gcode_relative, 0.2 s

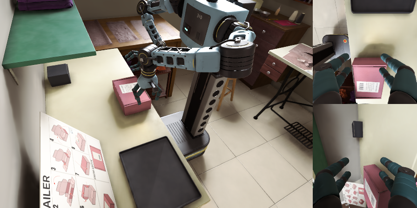R 393 -200 910, 95 0 -33, -33 0 -95, 69, tips 19 -43 131, 19 42 131, -19 43 131, -19 -43 131. L 440 175 959, 0 -1 -100, 100 -2 0, 70, tips 19 43 131, 19 -43 131, -19 -43 131, -19 43 131. Base. Camera 690 719 1517, -35 -62 -71, -90 42 7

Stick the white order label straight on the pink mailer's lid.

T1 G91 G1 X-0.2 Y0.9 Z0.3 A0.0 B0.0 C0.0 S69.5
T2 G91 G1 X-1.2 Y5.2 Z0.1 A0.0 B0.0 C0.0 S70.1
